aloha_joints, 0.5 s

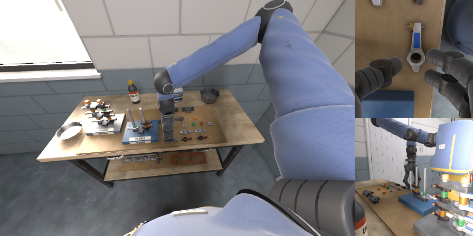R joints 109 29 -117 129 -66 2 18, 559 -86 61, -1 0 -100, -98 19 1, 29, tips 0 -26 177, 15 25 178, -15 25 178. Torso joints 698. Base. Head -15 45. Camera 135 -25 655, 67 -18 -72, -26 -97 0
[1.906, 0.502, -2.047, 2.260, -1.147, 0.038, 0.319, 0.19, 0.000, -0.026, 0.177, 0.015, 0.025, 0.178, -0.015, 0.025, 0.178, 0.698, 0.000, 0.000, 0.000, -0.264, 0.792]

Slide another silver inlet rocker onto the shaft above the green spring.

[1.883, 0.499, -2.058, 2.259, -1.139, 0.000, 0.292, 0.19, 0.000, -0.026, 0.177, 0.015, 0.025, 0.178, -0.015, 0.025, 0.178, 0.698, 0.000, 0.000, 0.001, -0.263, 0.792]
